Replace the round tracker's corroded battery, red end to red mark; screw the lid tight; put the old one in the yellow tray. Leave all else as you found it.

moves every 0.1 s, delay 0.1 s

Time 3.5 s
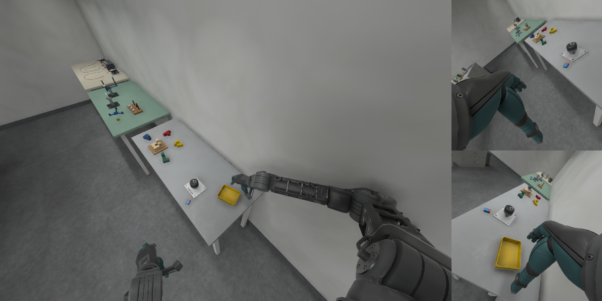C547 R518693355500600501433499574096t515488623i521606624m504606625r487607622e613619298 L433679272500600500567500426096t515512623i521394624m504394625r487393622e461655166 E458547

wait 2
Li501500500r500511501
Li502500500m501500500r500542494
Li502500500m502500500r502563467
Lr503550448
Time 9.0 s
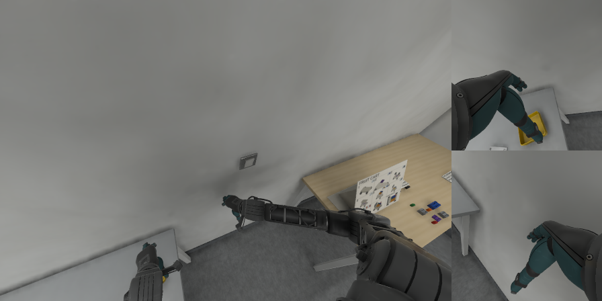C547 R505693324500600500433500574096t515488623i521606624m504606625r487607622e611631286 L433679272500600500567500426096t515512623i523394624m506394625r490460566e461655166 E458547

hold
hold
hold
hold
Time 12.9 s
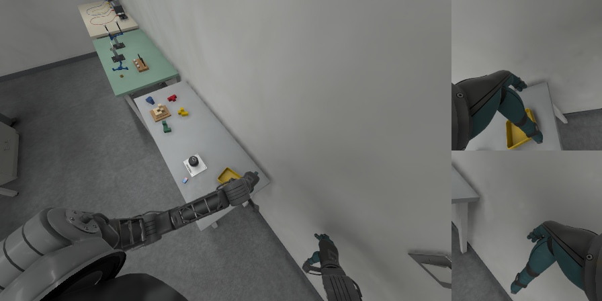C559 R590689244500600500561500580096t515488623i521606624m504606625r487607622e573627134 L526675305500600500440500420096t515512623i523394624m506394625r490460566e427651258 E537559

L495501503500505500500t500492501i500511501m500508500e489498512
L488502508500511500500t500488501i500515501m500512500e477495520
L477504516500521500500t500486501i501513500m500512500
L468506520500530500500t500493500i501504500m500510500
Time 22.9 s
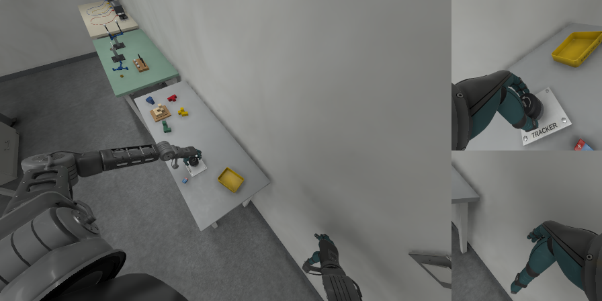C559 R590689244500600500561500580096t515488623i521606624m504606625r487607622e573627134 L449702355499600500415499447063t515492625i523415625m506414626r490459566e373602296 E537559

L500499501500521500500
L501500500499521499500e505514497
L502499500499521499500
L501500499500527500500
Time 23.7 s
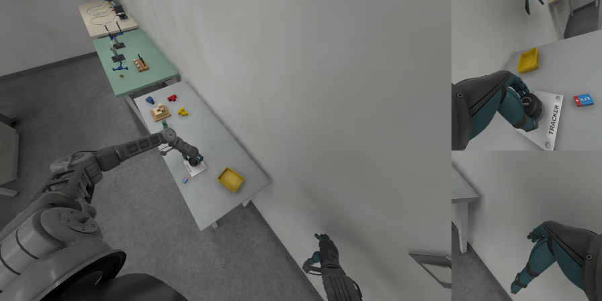C559 R590689244500600500561500580096t515488623i521606624m504606625r487607622e573627134 L449702355501600500407501538063t515492625i523415625m506414626r490459566e387614300 E537559

L501500501500558501500
L500500501500558501500
L500500501500557501500
L499499501501553501500t500496500i500505500m500505500
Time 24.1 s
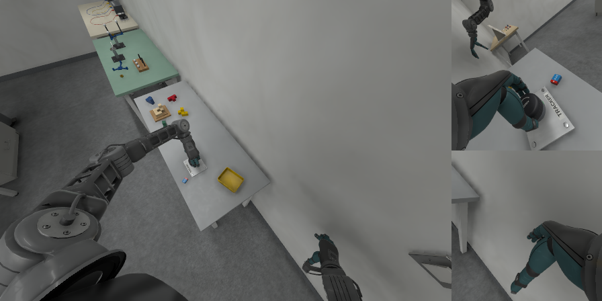C559 R590689244500600500561500580096t515488623i521606624m504606625r487607622e573627134 L450702355501600499466501594063t515492625i523415625m506414626r490459566e407618309 E537559

L499500501501541501500e524494511
L498500501500526501500t500496500i500505500m500505500
L499500501500506501500t500496500i500505500m500506500
L500500500500487501500i501500500
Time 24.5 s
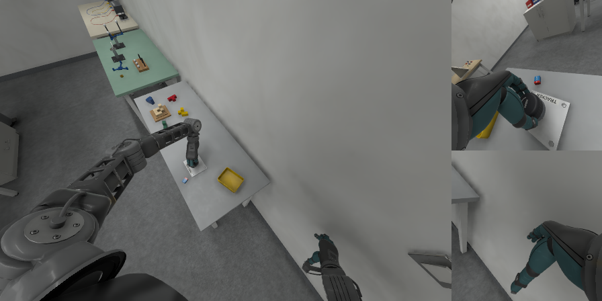C559 R590689244500600500561500580096t515488623i521606624m504606625r487607622e573628134 L449702355501600499505501600054t515488625i524419625m506420626r490459566e414616313 E537559

L499500500501469501500i500502500m500502499
L500500500501457501500t501490499i499505500m500504499r500500498
L499500500500449500500t502482497i499509499m500508497r500500497
L499500500500446499500t502481497i499509499m500509498r500500497
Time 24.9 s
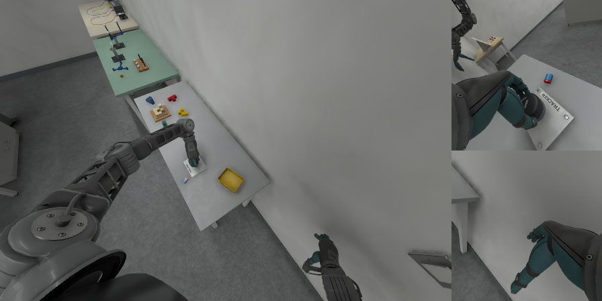C559 R590689244500600500561500580096t515488623i521606624m504606625r487607622e573628134 L449702355499600500450500587052t514487625i524420625m506421625r490459564e403617308 E537559

L499500499500445500500t502480497i499511499m500511498r500500497e451493478
L499499499500445500500r500500497
L499499499500445500500t503480497r500500497
L499499499500447500500r500500497
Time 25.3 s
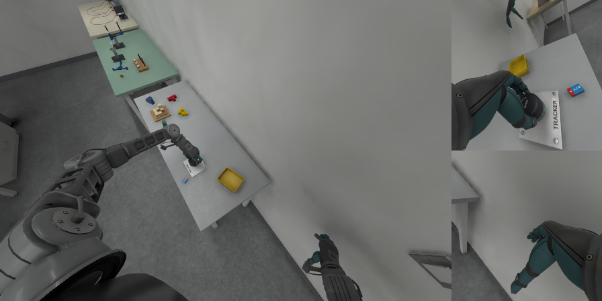C559 R590689244500600500561500580096t515488623i521606624m504606625r487607622e573627134 L449702355499600500403499524051t514487624i524421626m506421625r490459560e384613299 E537559

L500499498500457499500
L500499498501467500500t504480497r500499497e481475498
L499499498501472500500
L499499499500474500500
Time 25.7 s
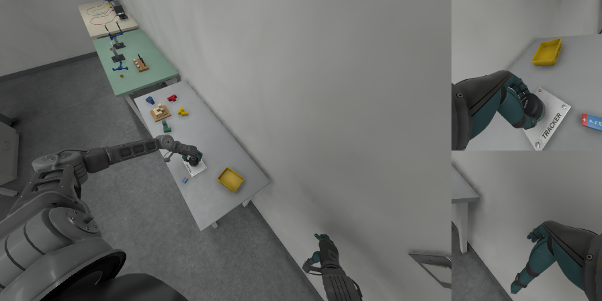C559 R590689244500600500561500580096t515488623i521606624m504606625r487607622e573627134 L449702356500600500404500471051t514487624i524421626m506421626r490459557e375604296 E537559

L499499498500477500500t504480497r500499499
L500499498500480500500e497485505
L500499497500482500500
L501499497500483500500
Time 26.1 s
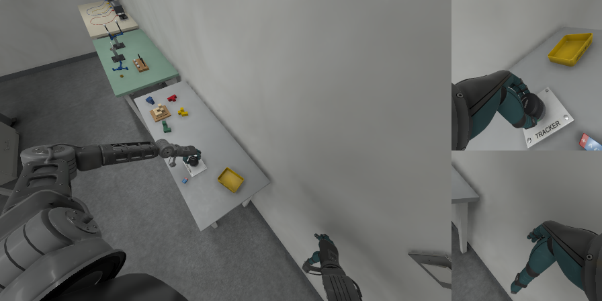C559 R590689244500600500561500580096t515488623i521606624m504606625r487607622e573628134 L449702355500600500418500443051t514486624i524420626m506421626r490458556e373599297 E537559

L501499497500482500500
L501499498500480501500
L502499497500471501500
L502499498500461500500
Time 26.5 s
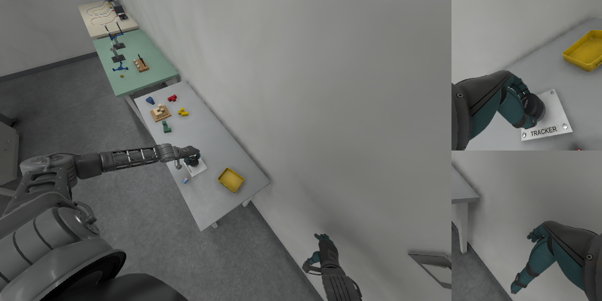C559 R590690244500600500561500580096t515488623i521606624m504606625r487607622e573628133 L449702355500600500440500420051t514486624i524420626m506421626r490458556e372608289 E537559

L501498498500453500500e515554459
L501498499500448501500t506481497i499511498r500499500
L502498499500445501500e542554471
L502497499501444501500
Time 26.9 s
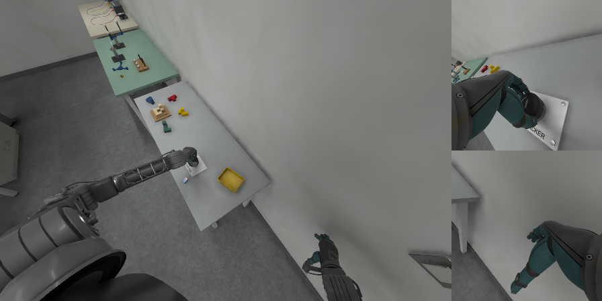C559 R590689244500600500561500580096t515488623i521606624m504606625r487607622e573627134 L449701355500600499510499400051t517486625i524420625m506421626r490457556e382631274 E537559

L502497499501445501500t502481497
L503497500500445501500e561532498
L503496501500445500500
L502496501500445501500
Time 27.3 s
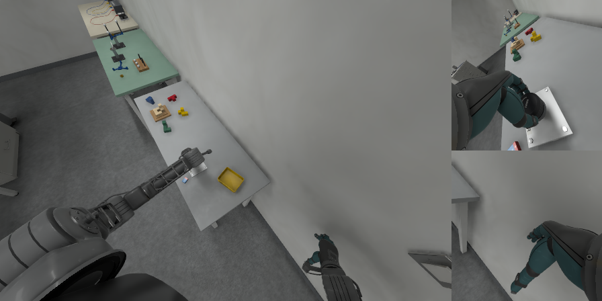C559 R590689244500600500561500580096t515488623i521606624m504606625r487607622e573627134 L449701355501600500579499438051t517486625i524420625m506421626r490457556e407645271 E537559

L502496501500446501500e560507515
L502495501500449501500t500480497e553500519
L502496501500459501500
L501499499500472501500
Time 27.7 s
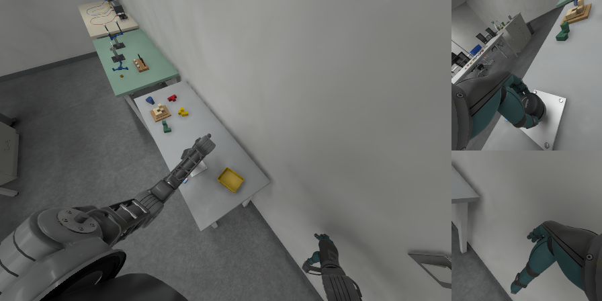C559 R590689244500600500561500580096t515488623i521606624m504606625r487607622e573628134 L449701355500600500600500505051t516486625i524420625m506422626r490457556e429646277 E537559

L501499499500484501500
hold
hold
L500500500
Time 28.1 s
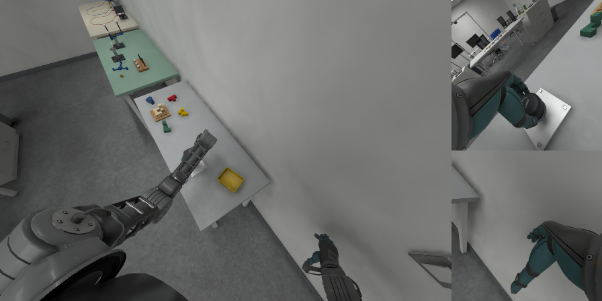C559 R590689244500600500561500580096t515488623i521606624m504606625r487607622e573628134 L449700355500600500598500519051t516486625i524420625m506422626r490457556e433645279 E537559

hold
L500498500
L500496500
L500492501500501500500e502501498
L502487502500503500500e507502495
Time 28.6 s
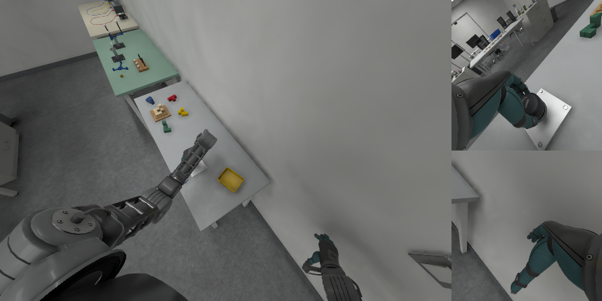C559 R590689244500600500561500580096t515488623i521606624m504606625r487607622e573627134 L449699355499600500598500519051t516486625i524420625m506422626r490457556e433646279 E537559

L507486504500511499500e505502494
L512488508500521500500
L517492512500533500500
L523496516500543500500
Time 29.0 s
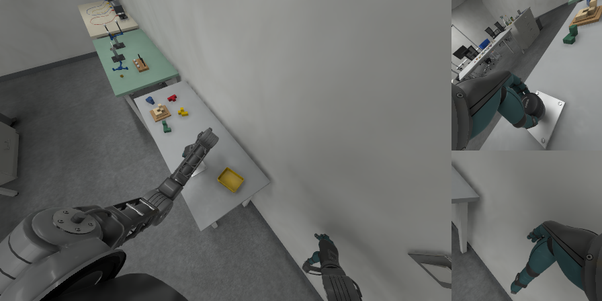C559 R590689244500600500561500580096t515488623i521606624m504606625r487607622e573628134 L454694358500600500599500489051t516486625i524420625m506422626r490457556e432646277 E537559

L527500518500549500500t500481497
L529502519500552500500e471496506
L527506518500549499500e471494508
L523511517500543499500
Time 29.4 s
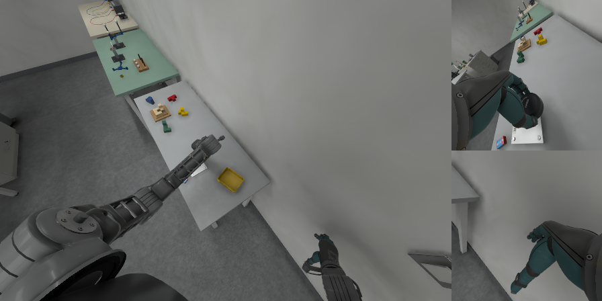C559 R590689244500600500561500580096t515488623i521606624m504606625r487607622e573627134 L465694366499600500567500426051t516487625i524420625m506422626r490457556e421645280 E537559

L518520512500532499500
L512527508500521499500
L507532504500511499500
L503533502
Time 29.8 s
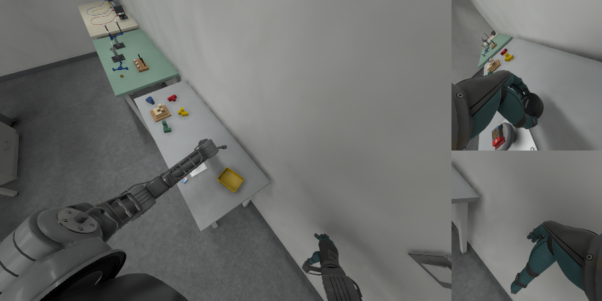C559 R590689244500600500561500580096t515488623i521606624m504606625r487607622e573628134 L471705370499600499537500407051t516487625i524420625m506422626r490457556e418643281 E537559

L501529500
L500522500
L499514500
L500507500
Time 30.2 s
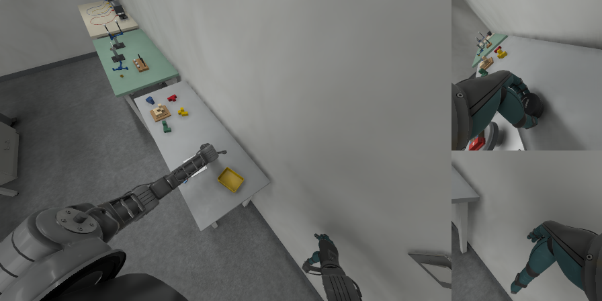C559 R590689244500600500561500580096t515488623i521606624m504606625r487607622e573628134 L471715370500600500537500407051t516487625i524420625m506422626r490457556e421644281 E537559

L500503500
L500501500500501500500t500481497i499510499m500509498
L500500500t500491499i500505500m500504499
L500499500500500500500t501500500i500499500m500499500
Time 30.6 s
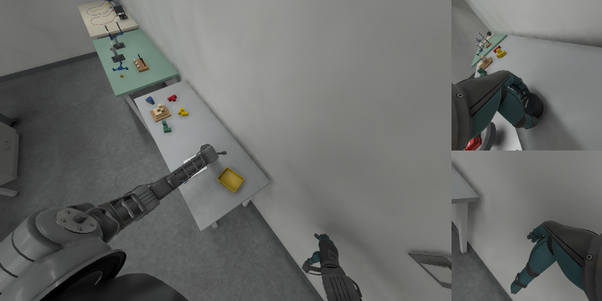C559 R590689244500600500561500580096t515488623i521606624m504606625r487607622e573628134 L471715370500600500536500407051t515487624i524420625m506422626r490457556e421644281 E537559

L500498500t500502500i500498500m500498500
Lt500504500i500496500m500496500
Lt500507500i500492500m500491500r500501503
Li500494500m500493500r500501505
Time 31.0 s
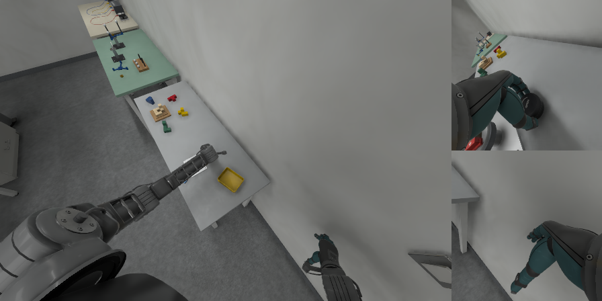C559 R590689244500600500561500580096t515488623i521606624m504606625r487607622e573628134 L471715370500600500537500407061t516492625i524415625m506416626r490457557e421644281 E537559

Lt500503500i500497500r500501505
Lt499500500r500501505
L500497500500502500500r500501504
L500491500500506500500r500502504
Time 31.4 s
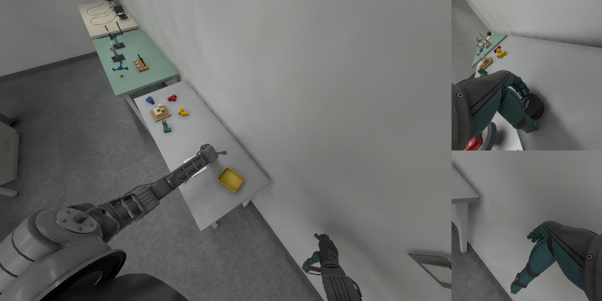C559 R590689244500600500561500580096t515488623i521606624m504606625r487607622e573628134 L471714370500600500536500407067t515494625i524412625m506412626r490459563e420644281 E537559

L499482500500512500500
L498472500500519500500e469492504
L494466497500528500500e454485506
L488466492500536500500i500501500m500501500e441475506
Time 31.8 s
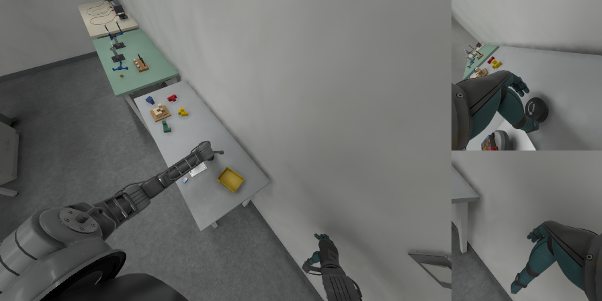C559 R590689244500600500561500580096t515488623i521606624m504606625r487607622e573627134 L470703370500600500509500400067t515494625i524412625m506412626r490460566e407641282 E537559

L478473485501542499500t500489500i500512500m500512500e431463506
L470482480502546499500e426447509
L466489477502545499500t500490500i500512500m500513500
L468493479501540498500t500491500i500505500m500506500
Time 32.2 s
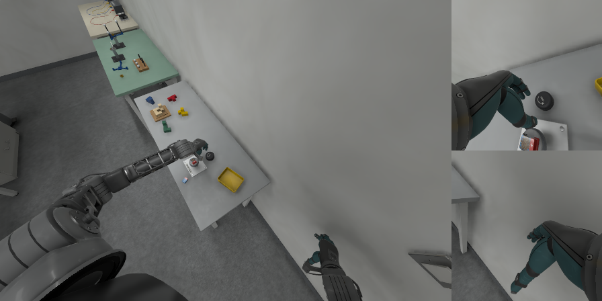C559 R590689244500600500561500580096t515488623i521606624m504606625r487607622e573627134 L459695362500600503448503415045t515484625i524424625m506425626r490460566e379620286 E537559

L472496481500535497500t500497500i500504500m500504500
L477498486500526498500t500497500
L482498491500518499500t500498499i499502500m500502499
L490499495500510499500t501492498i499505499m500504498r500499498
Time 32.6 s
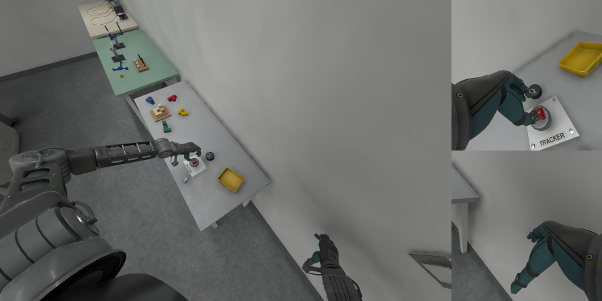C559 R590689244500600500561500580096t515488623i521606624m504606625r487607622e573627134 L450694355504600503418505443036t515479624i524428625m506429625r490460566e370595296 E537559

Lt500499500i500501500m500500499r500499500
L499501500i500499500m500499500r500500501
Lm500498501
hold
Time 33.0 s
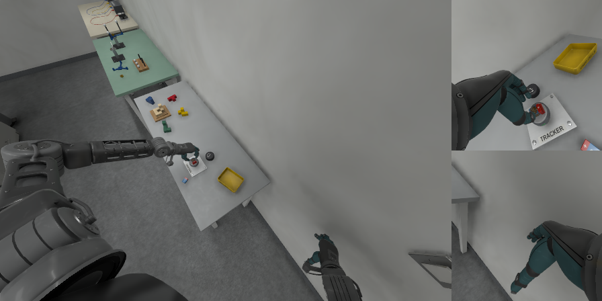C559 R590689244500600500561500580096t515488623i521606624m504606625r487607622e573627134 L449693355505600503417505445034t515478624i523429625m506429625r490460566e370593297 E537559

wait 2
L500502500
L500506500
L500510500
L501512500
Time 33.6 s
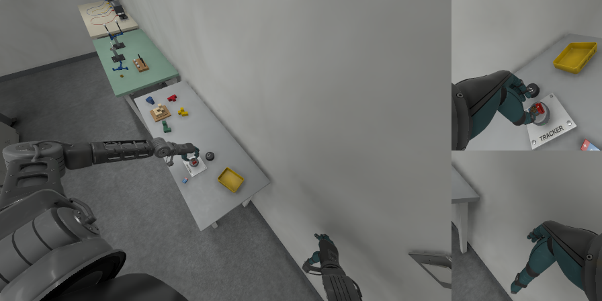C559 R590689244500600500561500580096t515488623i521606624m504606625r487607622e573627134 L449695355504600503417505445034t515478624i523429625m506429625r490460566e370595296 E537559

L501513500
L500513500t500494500i500504500m500505500
L500510499
L500506500t500494500i500504500m500505500
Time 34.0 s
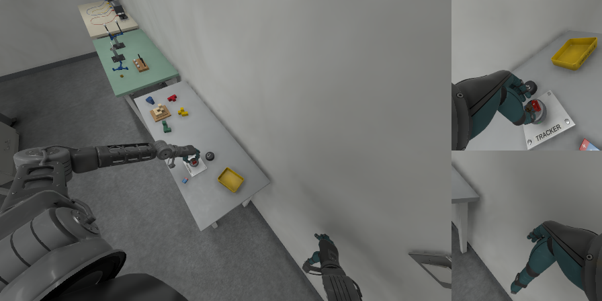C559 R590689244500600500561500580096t515488623i521606624m504606625r487607622e573627134 L449701355504600503417505445029t515475625i523431625m506431625r490460566e372600295 E537559

Lt500495500i500504500m500505500
Lt500496500i500504500m500505500
Lt500501500i500505500m500505500
Li500505500m500500499
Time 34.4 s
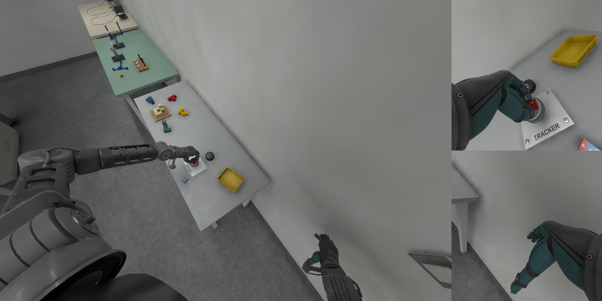C559 R590689244500600500561500580096t515488623i521606624m504606625r487607622e573627134 L449702355505600503417505445020t515471625i524436625m506436626r490460566e372601295 E537559

Lt500493498i500502499m500503498
Lt501481495i499505498m499507497r500500498
Lt503472490i498510496m499512495r500500497
Lt503471489i498513496m499514495r500500497
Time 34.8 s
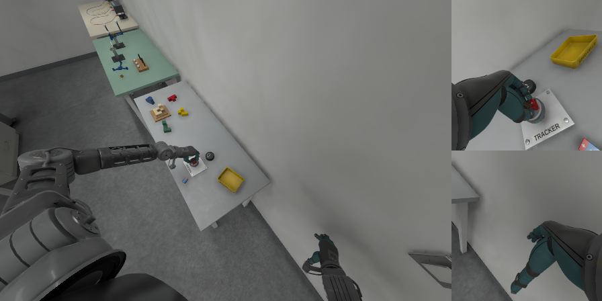C559 R590689244500600500561500580096t515488623i521606624m504606625r487607622e573627134 L449702355505600503417505445018t515469624i524437625m506437625r490460565e372601295 E537559

L500499500t503473489i498513495m499515494r500500497
L500497500r500500497
L501493499500499500500r500500497
L503488497500498500500r500500497
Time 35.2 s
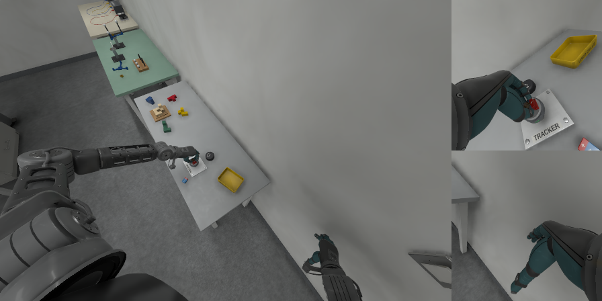C559 R590689244500600500561500580096t515488623i521606624m504606625r487607622e573627134 L449701355504600503417505445016t515468624i523437625m505437625r490460561e371600295 E537559

L508488488500496500500
L514491478499493500500r500499497e492515479
L520496469499490500500e493532465
L524501462500487500500
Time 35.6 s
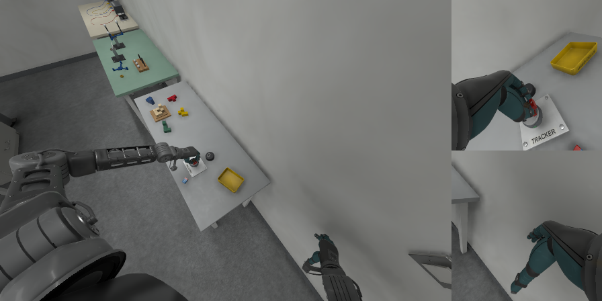C559 R590689244500600500561500580096t515488623i521606624m504606625r487607622e573627134 L454697349504600502421505439016t515468624i523437625m505437625r490459558e369605287 E537559

L524508464501486500500r500499499
L520517471501488500500
L514525480501493501500
L507531490500497501500r500499499
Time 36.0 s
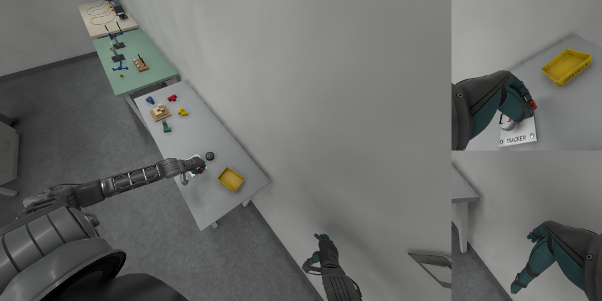C559 R590689244500600500561500580096t515488623i521606624m504606625r487607622e573628134 L463702335504600504434505425016t515468624i523437625m505437625r490458556e374625268 E537559

L503532496500499500500
L501526500
L500519500
L500511500
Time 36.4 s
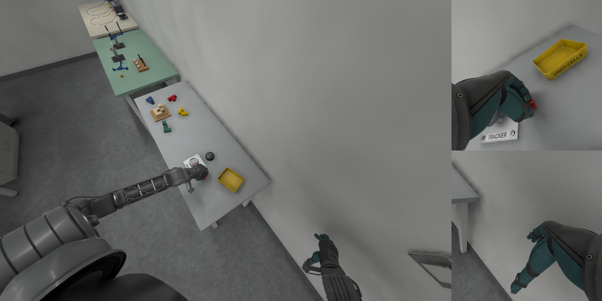C559 R590689244500600500561500580096t515488623i521606624m504606625r487607622e573628134 L464714333503600504435505424016t515468624i523437625m505437625r490457555e379630266 E537559

L500505500
Lt502474490
Lt501485495i499508498m500508497
Lt500499500i500501500m500501500
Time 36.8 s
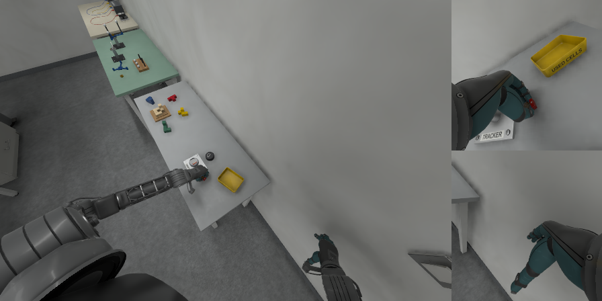C559 R590689244500600500561500580096t515488623i521606624m504606625r487607622e573628134 L464716333503600504435505424016t515468624i523437625m505437625r490457555e379631265 E537559

Lt500502500i500498500m500498500
Lt500503500i500496500m500496500
Lt500506500i500494500m500494500r500501502
Li500495500r500501505
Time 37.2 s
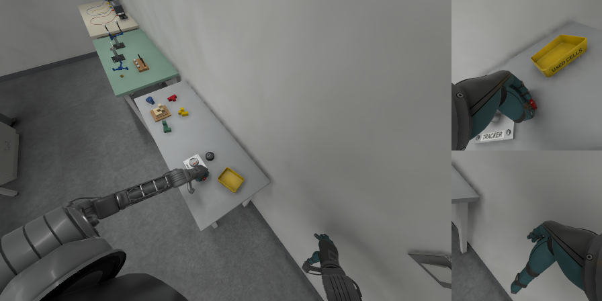C559 R590689244500600500561500580096t515488623i521606624m504606625r487607622e573628134 L464716333503600504435505424023t515472624i523433625m505434625r490457555e379631265 E537559

Lt500503500i501499500m501497500r500501505
Lr500501505
Lm501500500r500501505
Lr500501505
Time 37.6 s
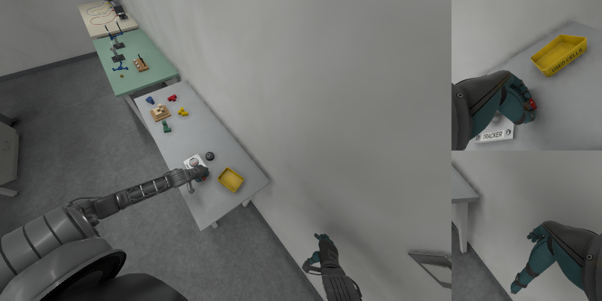C559 R590689244500600500561500580096t515488623i521606624m504606625r487607622e573628134 L464716333503600504435505424030t515476624i524431625m506430626r490459562e379631265 E537559

hold
hold
L500496500
L500491500
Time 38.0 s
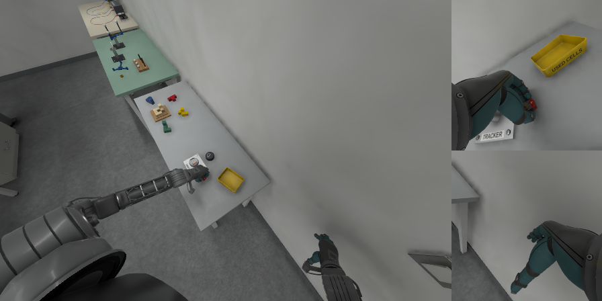C559 R590689244500600500561500580096t515488623i521606624m504606625r487607622e573628134 L464716333503600504435505424030t515476624i524431625m507430626r490460566e379631265 E537559

L498484500500497500500
L496479499500493500500
L492479497500484500500
L487482497500474500500t500502500i500497500m500498500
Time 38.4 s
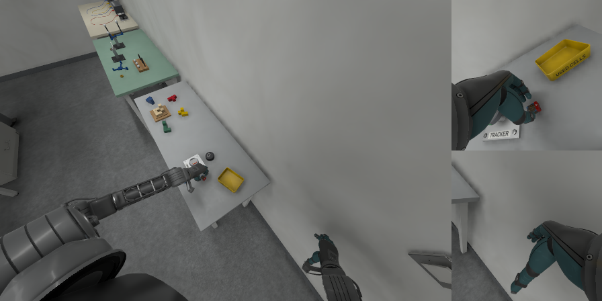C559 R590689244500600500561500580096t515488623i521606624m504606625r487607622e573628134 L463708333503600504441505420030t515476624i524431625m507430626r490460566e378631260 E537559

L481489497500462500500e527526443
L476495497500454501500i500498500e543530440
L474498497500449501500e553528448
L473500496500447501500e541519475
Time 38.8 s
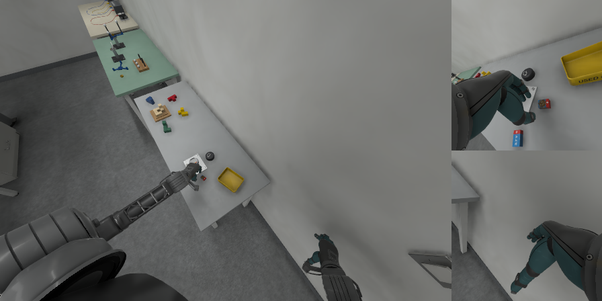C559 R590689244500600500561500580096t515488623i521606624m504606625r487607622e573627134 L454704331501600504494504400034t515477624i524429625m507428626r490460566e393642237 E537559

L473500497500447501500e527512499
L473500498501449501500e520510513
L478501498501455501500e518509516
L482502497500464501500e513507518
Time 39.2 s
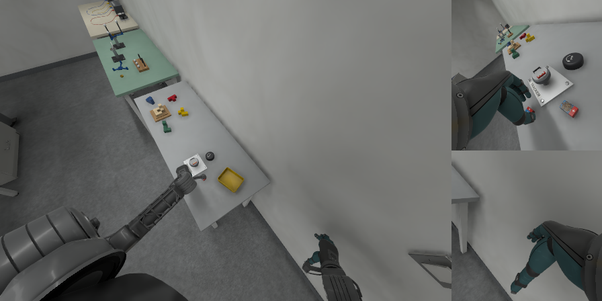C559 R590689244500600500561500580096t515488623i521606624m504606625r487607622e573628134 L442704330497600504564505423034t515477624i524429625m507428626r490460566e403647238 E537559

L488502499500475501500e509505514
L492502500500485501500
hold
hold
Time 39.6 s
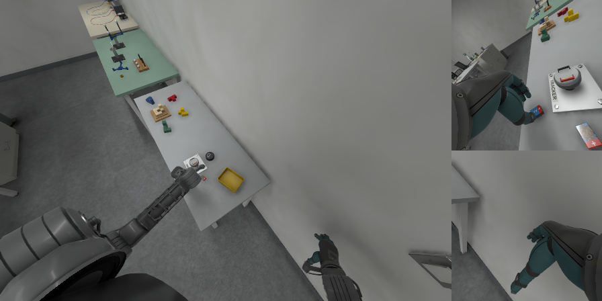C559 R590689244500600500561500580096t515488623i521606624m504606625r487607622e573627134 L437705329496600503585505448034t515477624i524429625m507428626r490460566e406648242 E537559

L500500500500500500500
hold
hold
hold
hold
